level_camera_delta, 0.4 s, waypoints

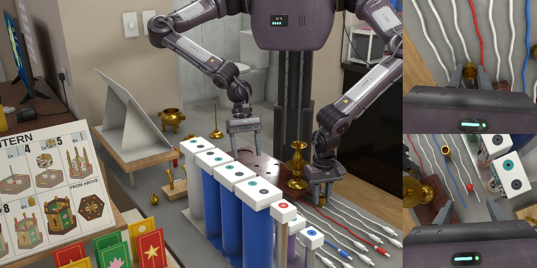R 121 579 1168, 7 91 -41, -98 0 -17, 68. L 348 705 1069, 1 100 0, -98 1 -18, 28. Base. Camera 733, -2 39 92, 100 5 0

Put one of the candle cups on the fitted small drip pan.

R500500500 L500481500500498501472 B500500500
